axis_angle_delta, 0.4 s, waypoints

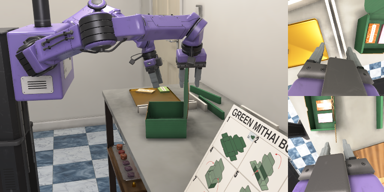R 575 -188 235, 0 31 -95, 100 -1 0, 43. L 505 233 132, 25 -8 -96, -29 -96 0, 73. Base. Camera 347 -1395 539, 5 96 -27, 100 -6 -3

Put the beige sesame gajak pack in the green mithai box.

right position: 0.0 0.0 0.0
left position: -1.4 11.7 -1.0; rotation: 0.10 0.03 -0.99 4.9
base: 0.0 0.0 0.0
